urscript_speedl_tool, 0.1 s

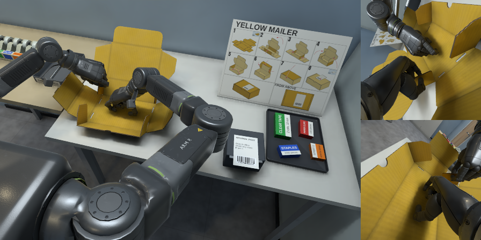R -200 713 615, -1 100 1, -97 -1 23, 29, tips 17 17 106, 16 78 107, 6 44 74, -10 40 66, -21 39 60. L -290 650 705, 9 92 38, -97 0 22, 0, tips 17 -38 106, 19 -52 109, 6 -44 64, -10 -42 57, -22 -41 52. Base. Camera 712, 2 77 64, 100 -3 0

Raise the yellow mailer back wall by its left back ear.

speedl(in_tool([0.000, 0.000, 0.000, 0.00, 0.00, 0.00]), a=5) # right
rq_move(205) # right
set_thumb([0.002, 0.017, -0.002]) # right
set_index([0.005, -0.015, -0.005]) # right
set_middle([0.000, 0.000, 0.000]) # right
set_ring([0.000, 0.000, 0.000]) # right
set_little([0.000, 0.000, 0.000]) # right
speedl(in_tool([0.077, -0.001, 0.015, 0.01, -0.07, -0.03]), a=5) # left
rq_move(254) # left
set_thumb([0.000, 0.000, 0.000]) # left
set_index([0.000, 0.000, 0.000]) # left
set_middle([0.000, 0.000, 0.000]) # left
set_ring([0.000, 0.000, 0.000]) # left
set_little([0.000, 0.000, 0.000]) # left
set_base([0.000, 0.000, 0.00])
